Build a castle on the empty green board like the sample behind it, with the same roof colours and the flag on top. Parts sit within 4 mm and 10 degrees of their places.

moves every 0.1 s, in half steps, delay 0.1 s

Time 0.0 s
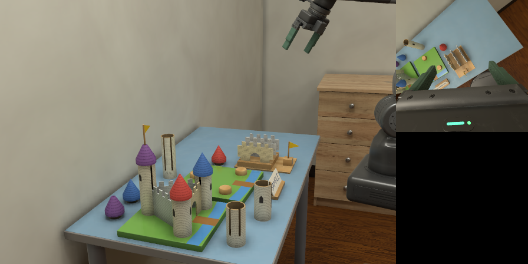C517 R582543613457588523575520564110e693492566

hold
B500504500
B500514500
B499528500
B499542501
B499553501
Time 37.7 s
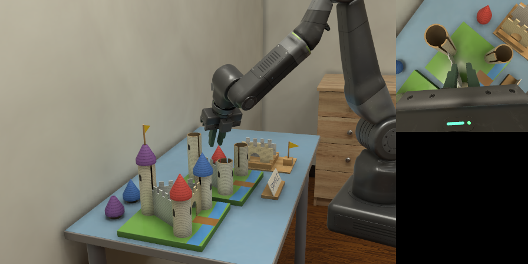C517 R511605556486590542595501532017e588492524

R538488535488558498500
R538490533490558501500
R536492533490558501500
R534494533490558503500
R532496531489558505500
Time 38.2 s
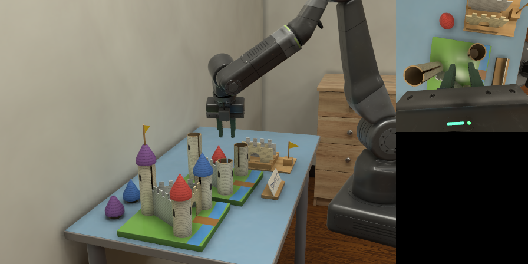C517 R521602565507594533598500478026e588492529

R533498529489558505500
R533498529489558505500
R532500531491558507500
R530502530493558509500
R529504528493558509500
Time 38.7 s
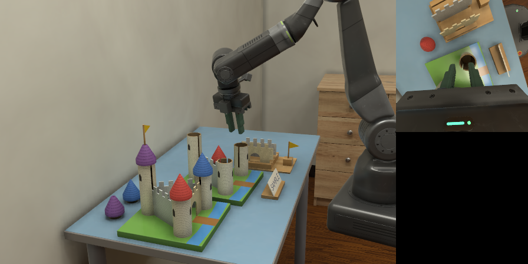C517 R529602573516597517573500431026e590491534

R529508528493558509500
R528510530495558509500
R528514532496558512500
R528516532498558512500
R530518532498558512500
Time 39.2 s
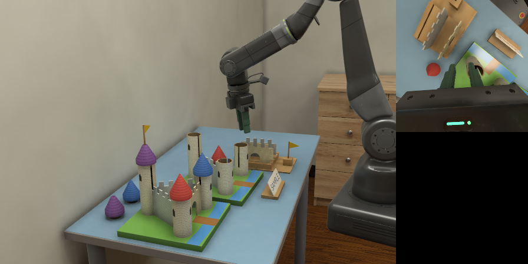C517 R536604581512599504526500404026e592491540

R528522534498558512500
R528524534501554510500
R526524532503548508500
R521518527503538508500
R516514518501526506500
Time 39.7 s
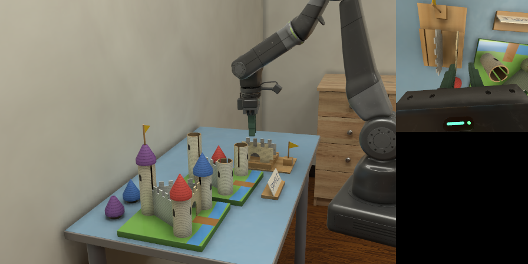C517 R544610590503600499476500403026e595491544

R511508510502514502500
hold
hold
R500498500
hold
R500518500
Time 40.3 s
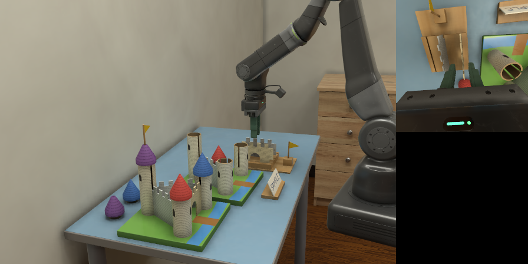C517 R546612593500600500464500407026e595491546

R500550498
R500566498
R500560498
R500540498500500502497
R502520498
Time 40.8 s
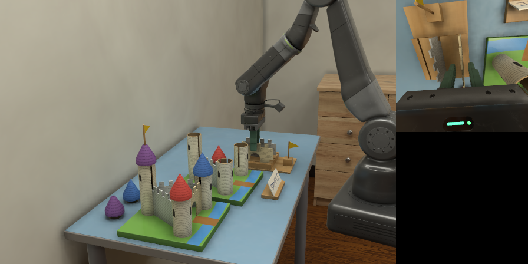C517 R546625593501600500464500407026e587495550

R502506500
R502502500500500500477
R500500500
hold
R500484498
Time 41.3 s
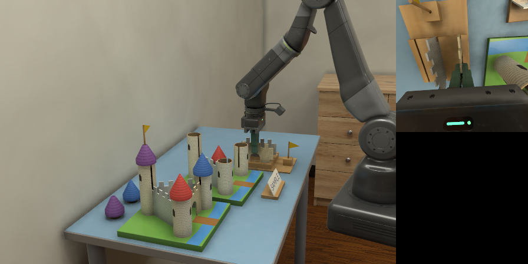C517 R545627593500600500464500407002e585496551

R502460498
R501438496500510500500
R497424490500528500500
R492420483500542500500
R487422474500550500500
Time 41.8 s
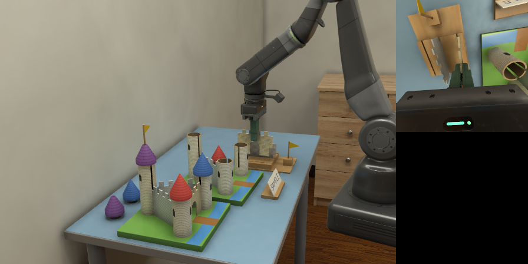C517 R545613591500600500452500412002e593492546

R486430470500554500500
R484436468500554500500
R483444463500556500500
R477450459500556500500
R476460452498554500500
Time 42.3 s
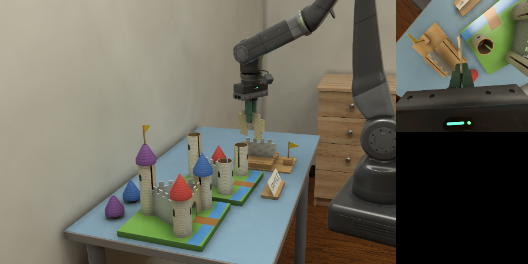C517 R540596583500600501416500446002e603488538

R475468448498554500500
R471478446500554500500
R469488443500554500500
R469494441500554502500
R470500439500552502500
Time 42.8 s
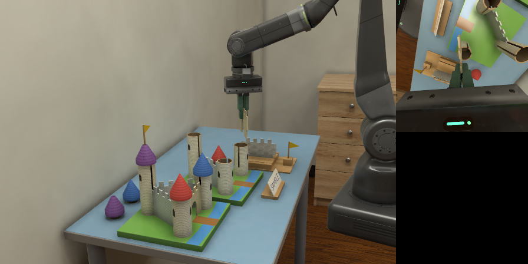C517 R532590569501600500400501493002e606487533

R468508437500550502500
R468518439498548500500
R474524450498542500500
R486526470500530502500
R494522485500518502500
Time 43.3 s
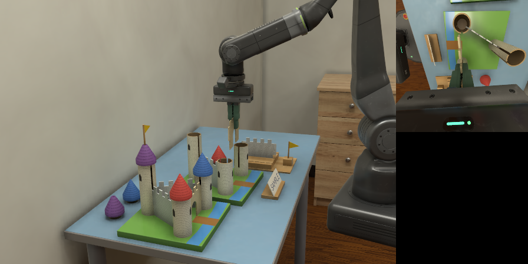C517 R525594554501600500406500535002e601488530

hold
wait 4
R502498500
R502498498
hold
hold
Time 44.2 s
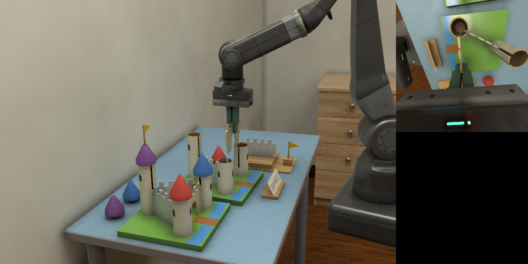C517 R524596553500600500408500540002e599488530

hold
R502506502
R502512502
R502516502
R502518500
R502536500
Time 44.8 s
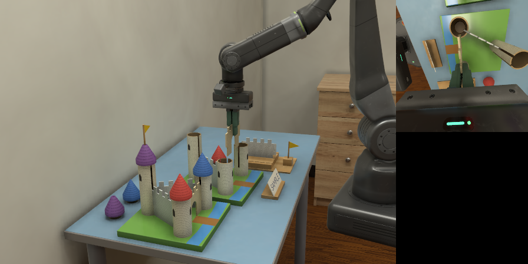C517 R524598553500600500408500540002e598488530

R502556500
R502568502
R502568500
R502562500
R502552500
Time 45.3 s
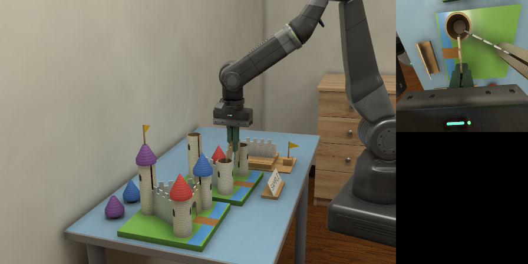C517 R524612553500600500408500540002e589491531

R502538500
R502526500
R502520500
R500516500
hold
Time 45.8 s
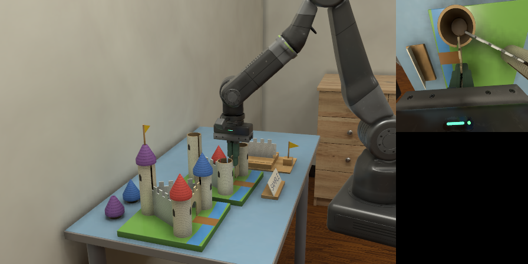C517 R524623553500600500408500540002e582494532

R502502500
hold
hold
R502498500500500500515
hold
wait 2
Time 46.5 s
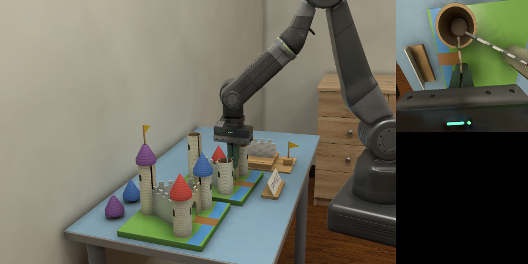C517 R524624553500600500408500540002e581495532

hold
hold
R500498500
R500486500
R502468500
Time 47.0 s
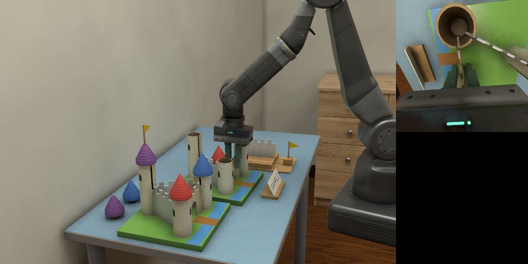C517 R524624553500600500408500540017e581495532

R504450501
R504438503498504502500
R514432518494520503500
R524434535489536505509
R532450549487546508500
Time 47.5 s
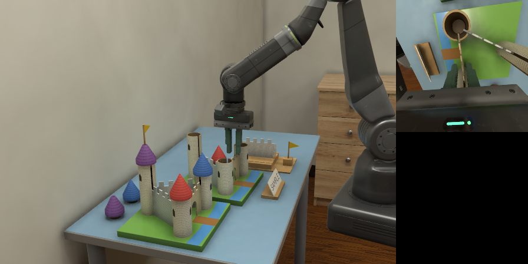C517 R525611554499600498411500545017e591491532

R533468555487550510500
R535478557486552512500
R533484555488550513500
R531490555490550513500
R531494555492550513500
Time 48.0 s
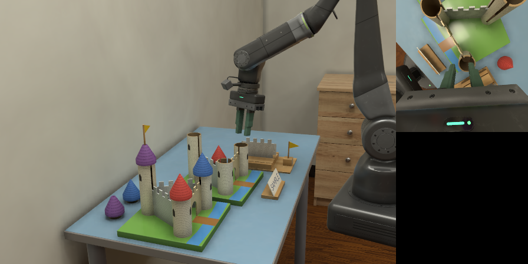C517 R534602570484598489443500582026e606487536

R531498557494552515500
R531502557496552518500
R531508557496550518500
R531512559498550516500
R530518561500550516500
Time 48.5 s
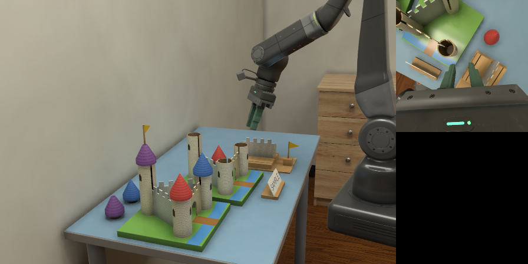C517 R541602584467594494482500598026e611486537

R533524559502550516500
R533530559502548516500
R531532557504544515500
R524526546503534510500
R516518530503522506500
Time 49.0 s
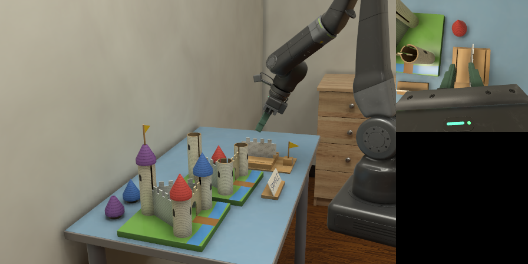C517 R550609599454588512527500596026e611487542

R510510515
hold
hold
hold
hold
hold
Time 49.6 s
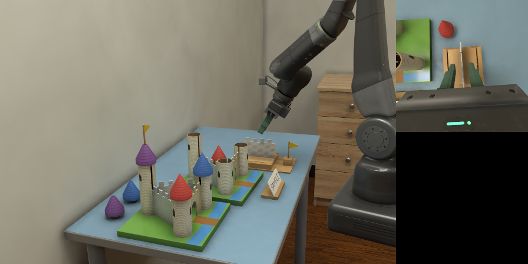C517 R552612604453587518536500593026e610487544

R498498498
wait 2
R500500498
hold
R500506500
R494532501
R487558504
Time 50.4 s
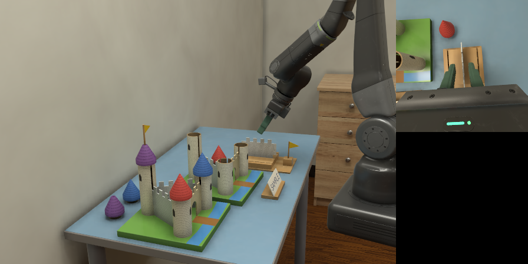C517 R552612603453587518536500593026e609487544

R487562504
R492550503500500500497
R496530501
R498514500
R500502498500500500477
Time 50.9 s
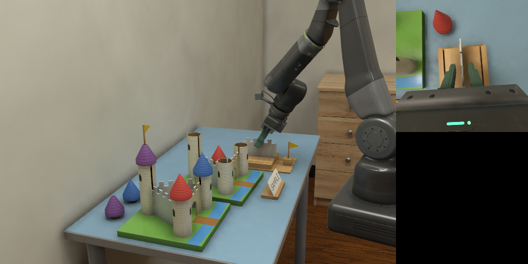C517 R549625605453587518536500593023e599492555

hold
hold
R500498498
R500490498
R500480498
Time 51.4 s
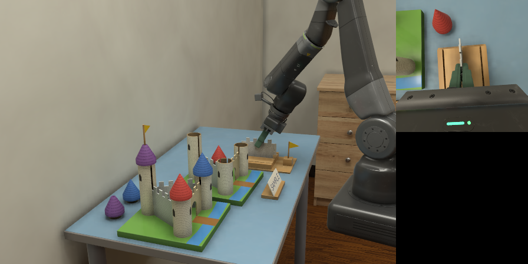C517 R549625605454587518536500593002e598492555

R502470498
R499460496
R484442484500494500500
R466428467500486500500
R448424449500480500500
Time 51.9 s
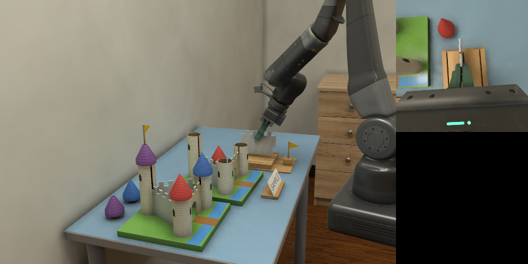C517 R548616603453587517534500594002e604489548

R436428435500476502500
R429434428500472502500
R427438426500470500500
R425440426500470500500
R425442426500470502500
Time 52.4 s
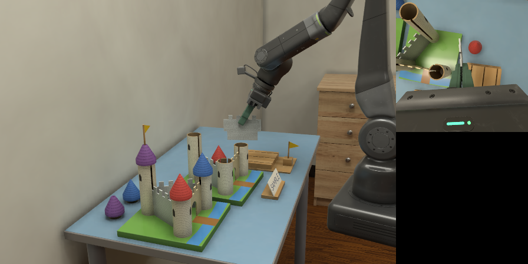C517 R529596585451587505510499600002e613486535

R429446430498472502500
R436450437498478502500
R450462451498484502500
R468476468500490500500
R486488484
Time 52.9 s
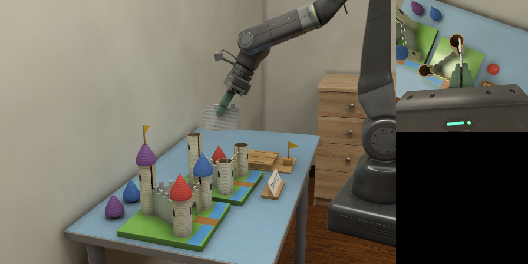C517 R512584569450587495490500599002e612486532

hold
hold
hold
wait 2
R502500502
hold
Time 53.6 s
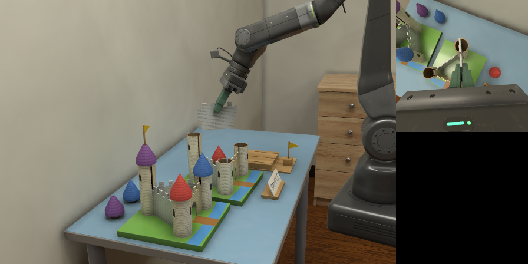C517 R511583568451587495489500599002e612486532

hold
hold
R502506500
R502512500
R502514500
R502516500
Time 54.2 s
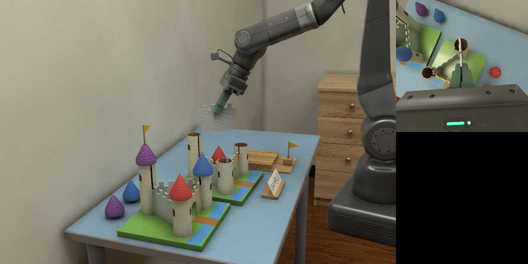C517 R511585568450587495489500599002e611486533

R502536500
R500558500
R500570500
R500570500
R502568498
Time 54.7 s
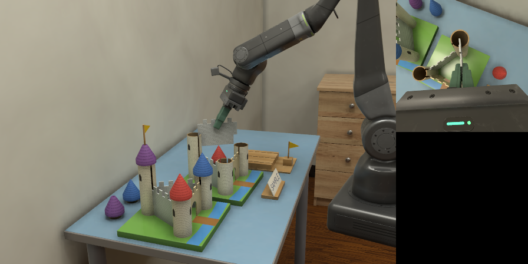C517 R511598568451587495489500599002e604487535

R502568498
R502568500
R502566500
R502554500
R502536500
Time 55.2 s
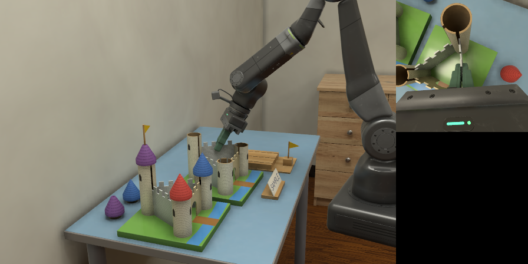C517 R512616568451587495489500599002e591491539

R502522500
R502514498
R500512498
R500510498
R502506500
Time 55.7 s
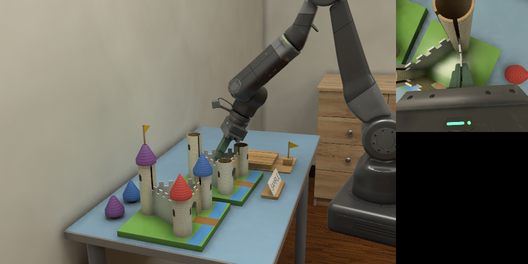C517 R511622568451587495489500599002e585494541

hold
R502500500
hold
R500500500500500500515
hold
hold
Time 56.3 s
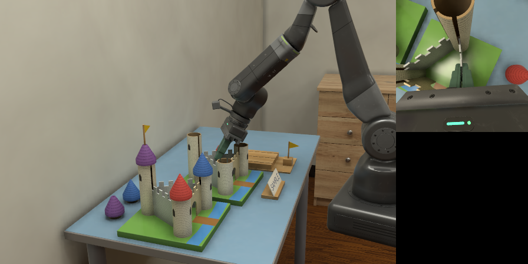C517 R511623568450587495489500599002e585494542

hold
R502496498
R504484499
R506468499
R508452501
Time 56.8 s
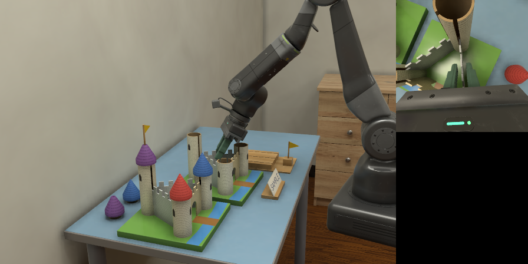C517 R512621568450587495489500599017e586494541

R507440495500498502500
R495430459499486508500
R479428418498474512540
R453442395496464516540
R432460392493458519540
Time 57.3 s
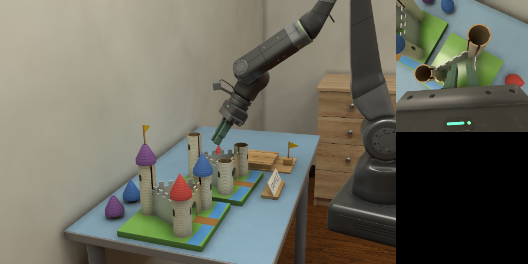C517 R509604557446583487476500597017e598489535

R405478407491456521540
R385488426489452521540
R374502449485450520540
R371516469483450520523
R378538494483452518500
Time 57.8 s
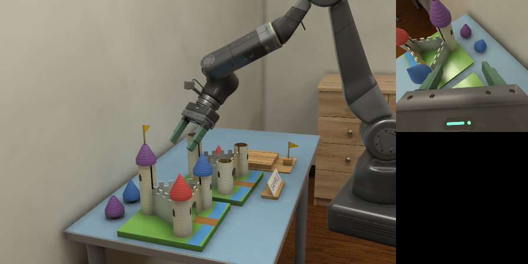C517 R481601536445571457439500579084e583494536

R389556518484454516500
R406570536484458514500
R424576544484464512500
R448564542487474508500
R468544530491484507500
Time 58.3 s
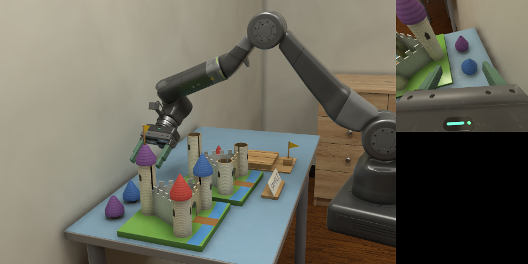C517 R456617542459557429413501550084e549521552

R486520516496492503500
hold
hold
hold
R494520483
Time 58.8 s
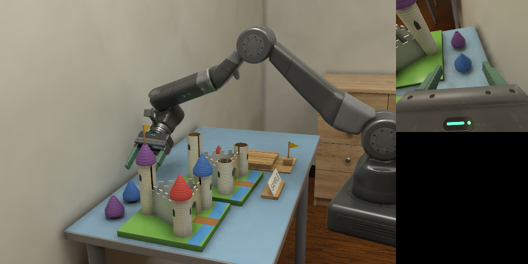C517 R453621545462554425411500545084e543531557

R484544466
R478562453
R476562450500500502500
R481552459
R488536470500500500490
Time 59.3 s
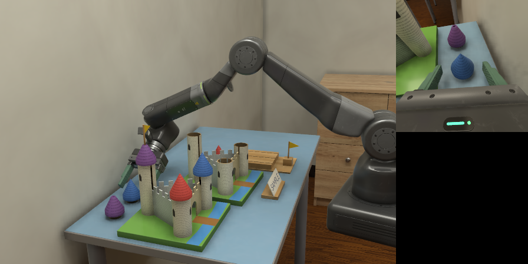C517 R447634535462554425411500545084e537539554

R494518485500500500500
R499506492500500500467
hold
R502498500
hold
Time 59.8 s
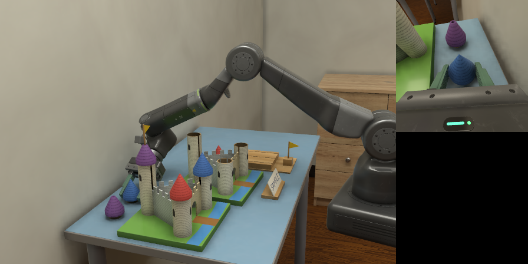C517 R446638532462554425411500545052e534542552

R502494500
R504474501
R510448503
R527416512
R546396518
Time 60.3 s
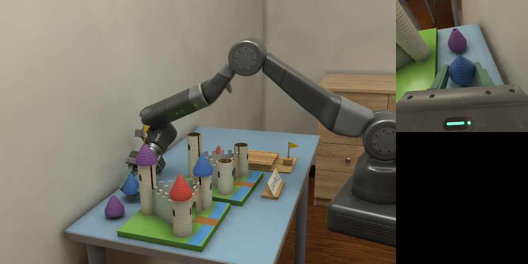C517 R447631533462554425411500545052e536539551

R561388524500504502500
R569394527500510500500
R578402533500516500500
R586410538500520500500
R597426543500524500500
